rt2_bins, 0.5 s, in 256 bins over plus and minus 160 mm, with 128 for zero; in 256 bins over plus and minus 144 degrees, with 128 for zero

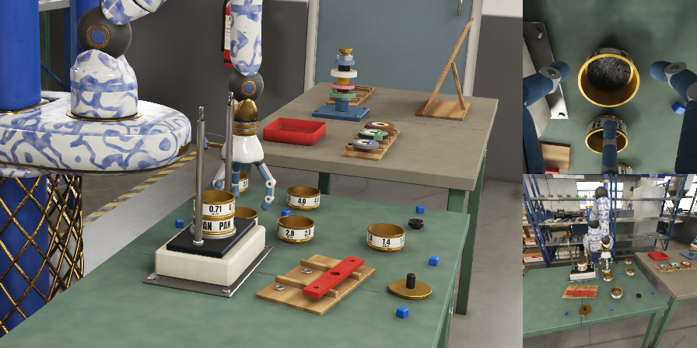R 345 75 807, -1 0 -100, 50 87 -1, 94, tips 0 -55 147, 47 27 147, -48 28 147. Base. Camera 903 -1625 1384, -28 92 -28, 95 30 4

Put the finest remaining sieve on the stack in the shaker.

0 128 127 103 128 128 128 113 128 135 128 122 125 128 133 125 128 128 128 128
